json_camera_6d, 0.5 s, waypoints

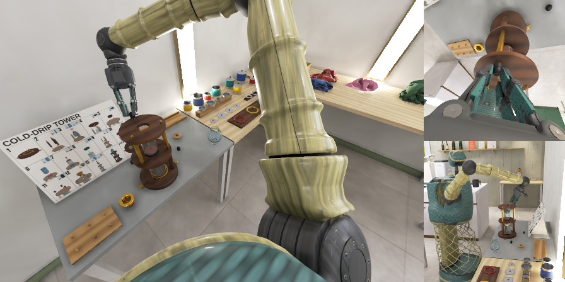R -301 -110 600, 16 96 22, 96 -20 21, 18. Camera 669, 0 -73 -68
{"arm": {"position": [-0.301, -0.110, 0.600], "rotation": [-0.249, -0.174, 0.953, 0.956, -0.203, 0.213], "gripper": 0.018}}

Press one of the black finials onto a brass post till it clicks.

{"arm": {"position": [-0.302, -0.102, 0.608], "rotation": [-0.249, -0.182, 0.951, 0.956, -0.204, 0.211], "gripper": 0.000}}
